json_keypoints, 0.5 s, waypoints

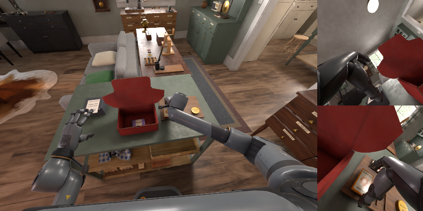R 589 -104 53, 0 2 -100, 100 2 1, 96, tips 17 -11 122, 29 105 124, 6 106 125, -18 106 121. L 424 289 192, 82 -12 -56, -56 8 -83, 96, tips 17 13 122, 29 -106 123, 6 -107 125, -18 -107 121. Base. Head -4 50. Camera 127 -5 650, 64 -4 -77, -7 -100 0
{"right": {"points": [588.1, -106.0, 172.8, 530.7, -104.9, 52.5, 646.7, -102.2, 53.1], "thumb": [16.5, -11.2, 122.0], "index": [28.9, 104.8, 123.9], "middle": [5.6, 105.6, 124.8], "ring": [-17.9, 105.7, 121.5]}, "left": {"points": [326.2, 303.8, 259.8, 391.8, 293.8, 144.1, 456.7, 284.9, 239.8], "thumb": [16.9, 12.6, 122.0], "index": [29.1, -106.0, 123.5], "middle": [5.6, -106.9, 124.6], "ring": [-18.0, -107.0, 121.0]}, "base": [0.0, 0.0, 0.000], "head": [-0.069, 0.873]}

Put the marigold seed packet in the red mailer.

{"right": {"points": [589.0, -105.6, 151.7, 531.6, -104.5, 31.4, 647.6, -101.9, 32.1], "thumb": [16.6, -11.3, 122.0], "index": [29.2, 104.7, 124.0], "middle": [5.6, 105.1, 125.0], "ring": [-18.0, 105.7, 121.5]}, "left": {"points": [326.1, 303.7, 260.0, 391.7, 293.7, 144.4, 456.6, 284.9, 240.1], "thumb": [16.8, 12.6, 122.0]}, "base": [-0.1, 0.0, 0.000]}
